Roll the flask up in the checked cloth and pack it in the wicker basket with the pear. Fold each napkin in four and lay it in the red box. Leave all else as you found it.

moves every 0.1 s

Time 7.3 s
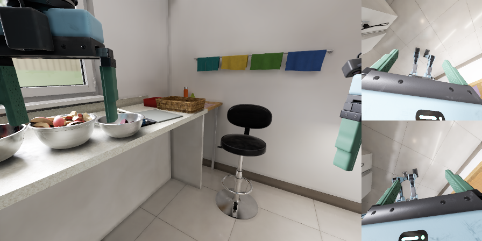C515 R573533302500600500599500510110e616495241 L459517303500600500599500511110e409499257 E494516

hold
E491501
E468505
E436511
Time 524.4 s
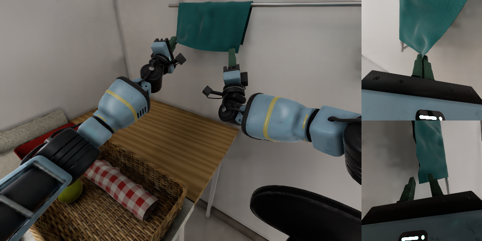C534 R545532397508438578462425445033e574543288 L495526421534460585523591534002e438568311 E510535

R501494509
R501493508
R500493508
R501494508
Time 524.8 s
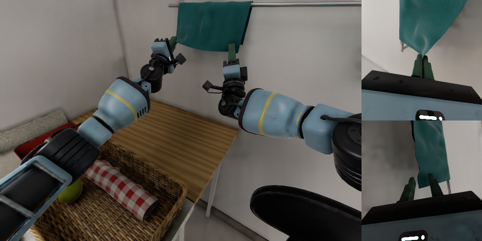C534 R546529401508438578462425445033e570544289 L495526421534460585523591534002e437568311 E510535

R501496506
R500497504
hold
hold
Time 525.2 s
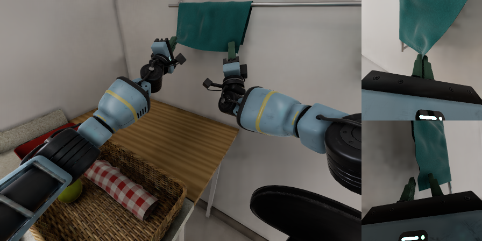C534 R546528402508438578462425445033e568545289 L495526421534460585523591534002e438568311 E510535

R500500500500500500467
hold
hold
hold
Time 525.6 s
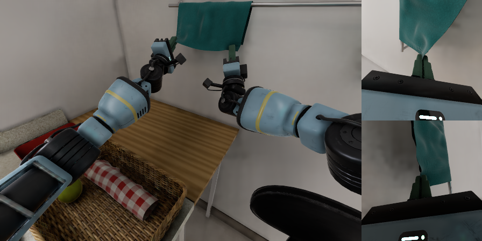C534 R546528402508438578462425445002e568545289 L495526421534460585523591534002e438568311 E510535

hold
hold
hold
hold
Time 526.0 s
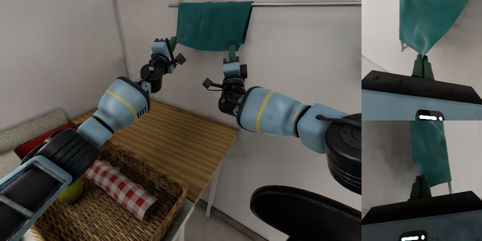C534 R546528402508438578462425445002e568545289 L495526421534460585523591534002e437568311 E510535

hold
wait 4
R499499498499500501500 L498498498501500500500
R498498495497500503500 L496495496501500499500
R495495490493500505500 L492492493502500499500
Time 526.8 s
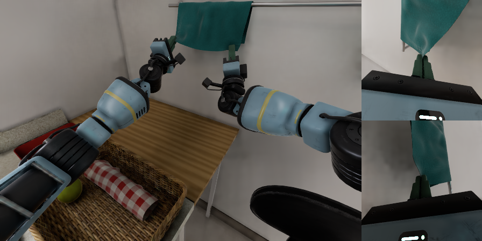C534 R545528402509439579463424446002e570543289 L494525421533459585524591534002e436568311 E510535

R492494487490500506500 L491488490502500499500
R491492485490500506500e516476493 L491486488500500500500
R490491484491500506500e512477493 L492485488497500502500
R490490484491500506500 L492485489494500504500
